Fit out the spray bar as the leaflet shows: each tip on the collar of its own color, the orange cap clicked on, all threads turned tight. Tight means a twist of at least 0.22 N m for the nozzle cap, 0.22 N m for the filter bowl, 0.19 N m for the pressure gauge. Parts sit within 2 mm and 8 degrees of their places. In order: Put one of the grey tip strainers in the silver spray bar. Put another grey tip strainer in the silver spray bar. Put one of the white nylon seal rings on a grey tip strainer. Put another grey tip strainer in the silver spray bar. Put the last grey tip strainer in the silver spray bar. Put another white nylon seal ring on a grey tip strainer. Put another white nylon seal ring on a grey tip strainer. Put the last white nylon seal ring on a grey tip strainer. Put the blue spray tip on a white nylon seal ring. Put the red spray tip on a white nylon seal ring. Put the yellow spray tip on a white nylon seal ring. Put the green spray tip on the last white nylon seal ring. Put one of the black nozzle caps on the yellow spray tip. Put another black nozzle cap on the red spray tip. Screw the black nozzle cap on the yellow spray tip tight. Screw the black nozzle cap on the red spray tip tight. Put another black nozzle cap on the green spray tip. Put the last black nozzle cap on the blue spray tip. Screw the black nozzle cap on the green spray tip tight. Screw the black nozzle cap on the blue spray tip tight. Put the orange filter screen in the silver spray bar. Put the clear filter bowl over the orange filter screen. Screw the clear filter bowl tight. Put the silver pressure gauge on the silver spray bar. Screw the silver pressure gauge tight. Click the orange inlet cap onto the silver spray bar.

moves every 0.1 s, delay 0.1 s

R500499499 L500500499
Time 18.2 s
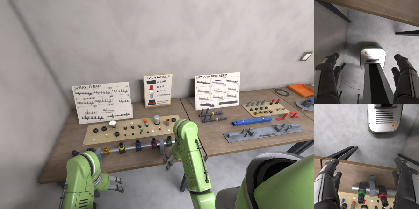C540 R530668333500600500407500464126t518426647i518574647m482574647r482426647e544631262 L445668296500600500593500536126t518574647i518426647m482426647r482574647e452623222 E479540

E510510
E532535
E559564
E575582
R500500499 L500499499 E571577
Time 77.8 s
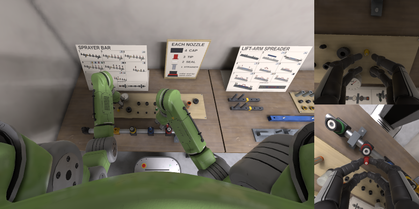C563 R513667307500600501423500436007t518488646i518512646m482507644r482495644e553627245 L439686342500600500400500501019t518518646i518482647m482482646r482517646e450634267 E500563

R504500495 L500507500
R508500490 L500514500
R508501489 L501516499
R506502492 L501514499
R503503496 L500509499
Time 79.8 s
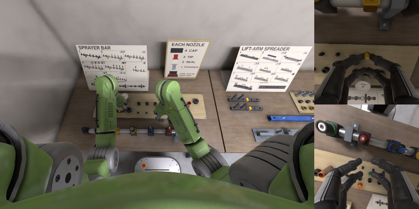C563 R512668319500600500402500481019t518482646i518518646m482517646r482483646e549627253 L448681333500600501400500501007t518512646i518489646m482494644r482506644e452635259 E500563

R490522538501551501500 L531477465
R490523537501550500500 L531478464
R491524533501544500500 L529481467
R492524529502536501500 L526484471e496488479
R495522520502525501500 L520490477e496489484
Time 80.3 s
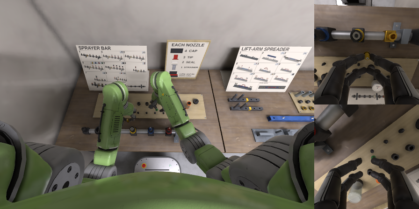C563 R506682340501600499426501567020t518482646i518518646m482517646r482483646e539633272 L465669314499600501400499501007t518512646i518489646m482494644r482506644e453629241 E500563

R497517511502515501500 L514494483
R499509504501507501500 L508497491
hold
hold
R500500499501500500500
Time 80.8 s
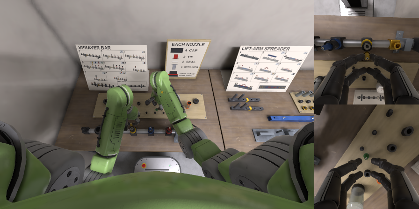C563 R505686343500600500436500577020t518482646i518518646m482517646r482483646e538634275 L469667310500600500400500501007t518512646i518489646m482494644r482506644e452627238 E500563

hold
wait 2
R501499499
L501500498
hold
L501499499
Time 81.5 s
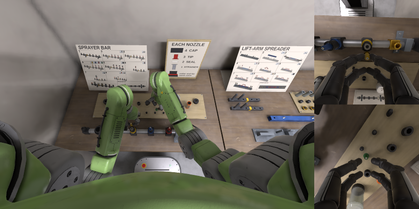C563 R505686343500600500436500577020t518482646i518518646m482517646r482483646e538634274 L469667310500600500400500501007t518512646i518489646m482494644r482506644e452627238 E500563

hold
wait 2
R500507499 L501501492
R501514499 L500502486
R501516498 L500502487
R500513499 L501502491
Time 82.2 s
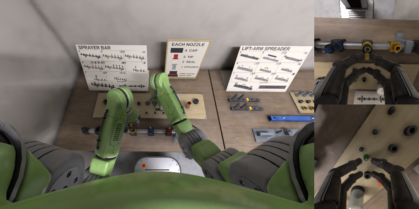C563 R505690343500600500436500577020t518482646i518518646m482517646r482483646e539635274 L469667306500600500400500501007t518512646i518489646m482494644r482506644e451627234 E500563

R500509499 L501503495
R501504499t500502500i500498500m500498500r500502500 L500503498t500493497i500508497m500505498r500495498
R501502499t500505500i500496500m500496500r500504500 L500503500t500498499i500503499m500502499r500498499
L500502499t500501500i500499500m500499500r500501500
Rt500505500i500496500m500496500r500504500 Lt500502500i500499500
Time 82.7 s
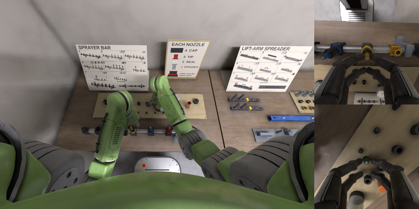C563 R505694343500600500436500577014t518485646i518516646m482515646r482485646e539635274 L469669305500600500400500501009t518513646i518488646m482493644r482506644e450628233 E500563

Ri500496500m500496500r500504500 Lt500502500i500498500m500498500r500502500
Rt500501500i500499500m500499500r500501500 L501497499t500502500i500498500m500497500r500503500
R500499499t500504498i500494498m500495498r500505498 L501493499t500503500i500497500m500496500r500504500
R500496499t500507497i500489496m500491496r500509496 L500489499i500497500m500494501r500506501
R501491498t500509496i500487494m500489495r500511495 L500487501500499500500t500502500i500497500m500494502r500507502
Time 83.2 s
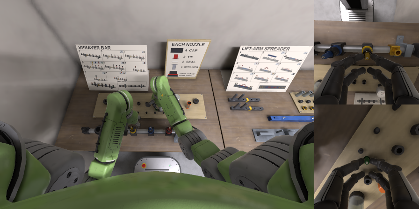C563 R505694343500600500436500577009t518489646i518514646m482510645r482490646e539635274 L469667305500600500400500501015t518517647i518485646m482490644r482510644e451627234 E500563

R506485495i500488495 L499490509500496501500t500506500i500493500m500489502r500511502
R512481491500499500500t500509496i500488495r500507497e502501497 L496495519500492501500m500491502r500509502e506495518
R520478484500498500500e503503497 L486498530500486500500m500493501e508493524
R526477478500497500500m500494498e506504493 L477500538501479500500r500503501e507495530
R531478474500496500500 L472502540501474500500r500502500
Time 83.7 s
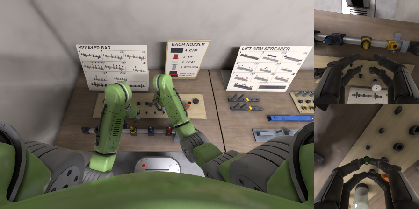C563 R511684338500600500435500576007t518489646i518512646m482506643r482494644e543637268 L465664315500600499401500485029t518523647i518478646m482478646r482521646e453624244 E500563

R532479473500496500500 L470504539501472500500
R533479472499496499500 L468505538501470500500
R533480473499496499500 L468507538501468501500
R533482473499496499500 L468511538501467501500
R534484472499496499500 L469514537502468501500
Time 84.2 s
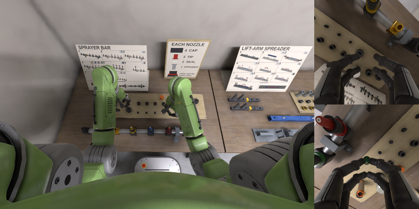C563 R528673325499600501429499571007t518489646i518512646m482506644r482494644e550636253 L448668336500600499423499436029t518523647i518478646m482478646r482523646e452627265 E500563

R534485471499496499500 L470518535502469501500
R534486472499496499500 L471522533502472501500
R531490475499497499500 L476527526501477501500
R526494478499498499500 L483529519502482500500
R519500483 L491526510502487500500
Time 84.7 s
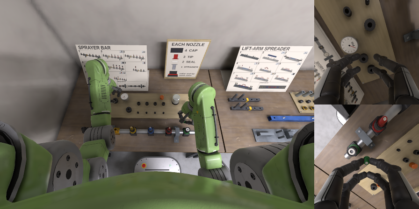C563 R545666311499600501425499566007t518489646i518512646m482506644r482494644e553631238 L434680353500600498463498407029t518523647i518478646m482477646r482523646e447630279 E500563

R513504489500499499500 L496520504502492501500
R507504494 L499511500501496501500
L501503499
L501500499501500500500
hold
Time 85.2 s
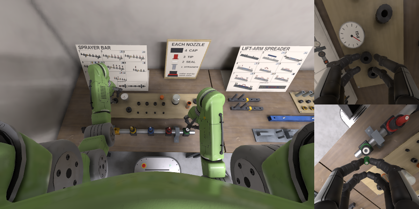C563 R550667307500600500424500565007t518489646i518512646m482506644r482494644e553631235 L432687355499600500474500404029t518523647i518478646m482477646r482523646e447631280 E500563

hold
R496499493 L500507499
R492499489e502496490 L500514500
R492501489e503495490 L500516499
R494502492e502496493 L500513499
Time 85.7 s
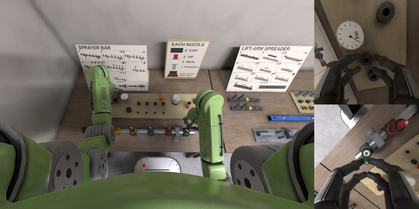C563 R548667305500600500424500565007t518489646i518512646m482506644r482494644e553631232 L432690355500600500473500404029t518523647i518478646m482477646r482523646e447632279 E500563

R497503495 L500509499
R499503498t500507498i500491497m500495498r500505498 L500504500t500497500i500502500m500502500r500498500
R500503500t500502499i500497499m500498499r500502499 L500501500t500495500i500504500m500504500r500496500
R501502500t500499500i500501500m500501500r500499500 L501500499t500495500m500504500r500496500
Rt500499500i500501500r500499500 Lt500495500i500504500m500504500r500496500
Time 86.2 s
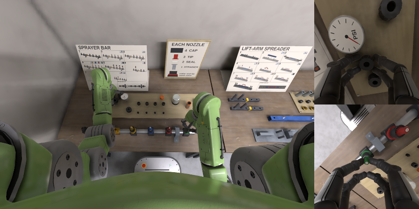C563 R547669303500600500424500565008t518488646i518513646m482506644r482494644e554630230 L432695355500600500473500404023t518520647i518480646m482480646r482521646e447633279 E500563

Rt500498500i500502500m500502500r500498500 Li500504500m500504500r500496500
R500497498t500498500i500502500m500503500r500498500 Lt500497499i500504499m500504499r500496499
R500493498t500496500i500503500m500504500r500496500 L500499499t500493498i500509497m500509497r500491497
R500489499m500506501r500494501 L500496499t500490496i500513495m500513495r500487495
R500487502500498500500i500501500m500506502r500494502 L500490499t500492497i500511496
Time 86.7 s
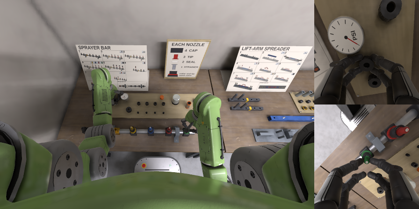C563 R547668303500600500424500565014t518485646i518516646m482510644r482491644e554630230 L432695355500600500473500404014t518515646i518485646m482484646r482516646e447633279 E500563

R501488512500491500500t500493500i500506500m500511502r500489502e498485514 L500478499e500500501
R502489526500482500500 L501468498t500495498i500508497m500508497r500491497
R504490538500469500500m500507501r500493501 L508463493500497500500t499496498
R506491547500458500500 L517463485499494500500i500507498m500507498r500492498
R509495547500452500500r500498500 L526466475499491500500
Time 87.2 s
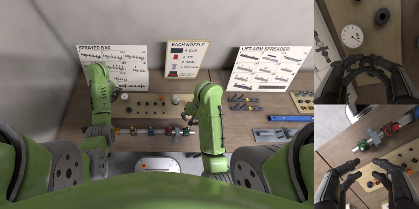C563 R548662316500600499406500535029t518477647i518522646m482522646r482479646e552622246 L434681353500600501476501403010t519513645i518486645m482487645r482515645e448632277 E500563

R512500544501449500500m500501500 L533470466499488500500r500491497
R514506540502448501500 L535475460499485500500
R516510537502448501500 L535478457499483499500
R518516535502448500500 L535481455499482499500t500496499i500506498m500507497r500493497
R519521532502449500500 L533485454499482499500
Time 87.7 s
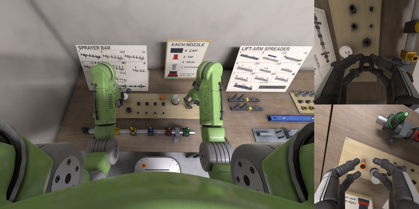C563 R554665339499600499416499445029t518477647i518523646m482523647r482477646e553618266 L451666334499600501501501400011t519513645i518486645m482486646r482514646e453631259 E500563

R520527530502449500500 L530489452499483500500
R521531527502450500500 L527492450499484500500i500505498m500506498r500494498
R520534521502456500500e507499519 L522496450499486499500t499497499m500505498
R518534515502464500500 L516500452499488499500i500504499m500504499r500495499
R512528509502476500500 L508504461498492499500t499498499
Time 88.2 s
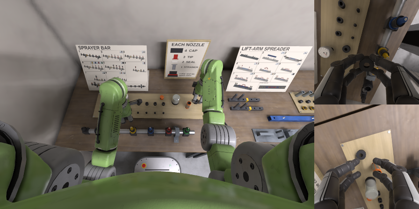C563 R564679352499600498482498402029t518477647i518523646m482523646r482477646e555617277 L464662312499600502528502404011t519513646i518486645m482486645r482515646e452628240 E500563

R506520504502485499500 L503505472498495499500
R503511501502493499500 L501504484t500498499i500503499m500504499r500496498
Lm500503499
hold
R500500499 Lm500505498
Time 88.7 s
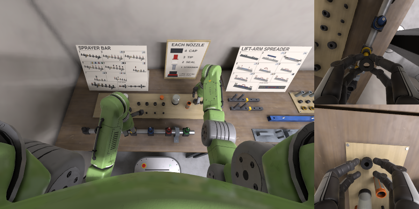C563 R568688355500600500508500400029t518477647i518523646m482523646r482477646e557619279 L467664300500600500536500407012t519514646i518486646m482485646r482515646e450629230 E500563

R500500499500500500500 Lt500497499i500505498m500506498r500494498
Lt500496499i500506498m500507498
R500500499 Li500507498r500493498
R499506499 L502501500i500506498
R498512499 L504503501i500505498m500505498r500494498
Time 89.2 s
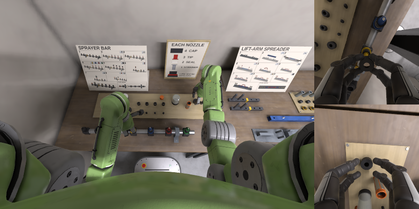C563 R567688355500600500508500400029t518477647i518523646m482523646r482477646e557619279 L467664300500600500536500407011t519513646i518486645m482486646r482515645e449629230 E500563

R499514499 L504505502t499498499i500503499m500503499r500496499e499501502
R499512500 L503506501t499499499i500501499m500502499r500498499e499500500
R500508499 L502509500t499500500i500501500m500501500
R500505498t500503500i500498500m500497500r500502500 L501510499501500500500
Rt500505500i500495500m500495500r500504500 L500509499t500497499i501505498m501505498r501494498
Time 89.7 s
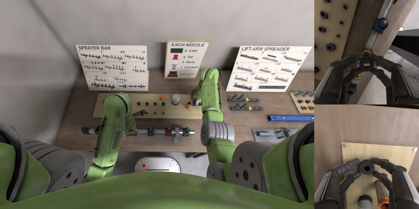C563 R567695355500600500508500400029t518477647i518523646m482523647r482477646e557621279 L469667300500600500536500407013t518514646i518485646m482485646r482515646e449631230 E500563

Rr500504500 L499508499t500495498i501506497m501507497
Rt500505500i500495500m500495500r500504500 L499507499t500496498i501505498
Ri500496500r500504500 L500506499m501505498
Rt500510496i500486495m500486495r500514495 L500506499t499496499i501506499m501506498r501493498
Rt500517493i500476489m500476489r500524490 L500506499500504500500t499495498i501508497m501508497r501491497
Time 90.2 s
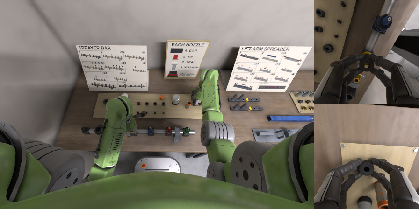C563 R567695355500600500508500400016t518484647i518517646m482517646r482483646e557621280 L469671301500600500535500407011t519514646i518486645m482486646r482515645e449633230 E500563

R500496499t500513494i500481491m500480491r500520491 L500504499500524500500m501509497
R499490499500499500500t500509497i500486495m500484494r500516494 L500502499500546500500m501507497r501492497
R498483498500495500500t499507497i500489496m500488495r500513495 L499502499500557501500t500496499i501506498
R497477496500491500500t499505498i500491497m500490497r500511496 L500502499500559501500m501506498
R492472490500484500500t499504498i500493497m500492497r500509497 L500502499500560500500m501507498
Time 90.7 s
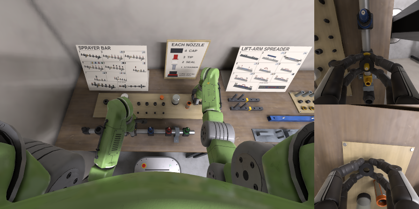C563 R567690355500600500513500401008t519488645i518512645m482513645r482486645e556620278 L469673301499600501471500404010t519513645i518487645m482487645r482515645e449631229 E500563

R486468484500478500500t499503499i500495498m500494498r500507498 L499502499499560500500t499495498i501507498m501507498
R482468478500473500500t499502499i500496498m500495498r500506498 L499502499500560500500
R479471475499469500500i500497499m500496498r500505498 L499502499500560500500t499496498i501506498m501505498
R477474472499466500500t500502499i500497499 L499502499500560501500
R476477471499464500500 L499502499500559501500
